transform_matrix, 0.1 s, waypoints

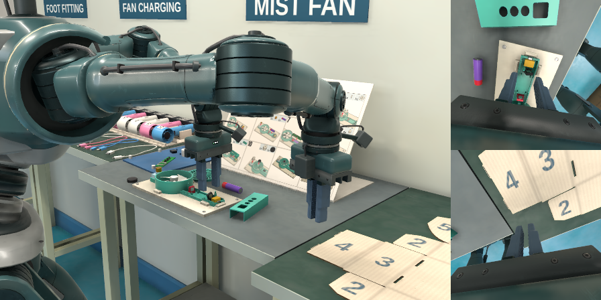R 439 -339 98, 0 0 -100, 3 -100 0, 10. L 402 14 52, 0 0 -100, -97 -26 0, 33. Base. Camera -109 -980 452, 47 84 -27, 87 -49 0
right matrix: 1.000 0.030 0.000 0.439 0.030 -1.000 0.001 -0.339 0.000 -0.001 -1.000 0.098; gripper: 0.010
left matrix: 0.261 -0.965 0.001 0.402 -0.965 -0.261 0.000 0.014 0.000 -0.001 -1.000 0.052; gripper: 0.033
base: 0.000 0.000 0.000

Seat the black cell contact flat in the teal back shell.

right matrix: 1.000 0.025 0.006 0.439 0.025 -1.000 0.002 -0.339 0.006 -0.002 -1.000 0.098
left matrix: 0.261 -0.965 0.001 0.401 -0.965 -0.261 0.007 0.014 -0.006 -0.003 -1.000 0.051
